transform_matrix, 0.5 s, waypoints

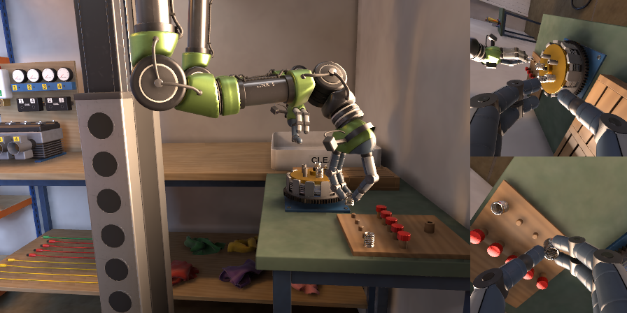R 445 -161 939, 0 0 -100, -75 66 0, 9, tips 0 -12 145, 12 13 147, -12 14 147. L 361 174 1016, 9 -87 -48, -20 46 -87, 20, tips 0 19 146, 12 -18 146, -12 -18 147. Base. Camera 296 -873 1167, -13 97 -20, 99 12 -3
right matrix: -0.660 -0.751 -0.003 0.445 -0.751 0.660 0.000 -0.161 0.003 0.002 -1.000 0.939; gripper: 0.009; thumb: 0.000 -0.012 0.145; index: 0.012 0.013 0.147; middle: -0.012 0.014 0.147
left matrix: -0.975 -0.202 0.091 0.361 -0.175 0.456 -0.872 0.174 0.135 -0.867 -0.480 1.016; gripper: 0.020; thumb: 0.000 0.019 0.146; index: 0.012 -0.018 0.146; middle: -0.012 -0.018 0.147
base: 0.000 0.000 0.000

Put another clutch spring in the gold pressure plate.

right matrix: -0.673 -0.739 -0.027 0.382 -0.739 0.673 0.020 -0.026 0.004 0.034 -0.999 0.993; gripper: 0.000; thumb: 0.000 -0.004 0.141; index: 0.012 0.005 0.144; middle: -0.012 0.006 0.144
left matrix: -0.975 -0.202 0.091 0.361 -0.176 0.456 -0.872 0.174 0.135 -0.867 -0.480 1.016; thumb: 0.000 0.020 0.146; index: 0.012 -0.017 0.146; middle: -0.012 -0.019 0.147
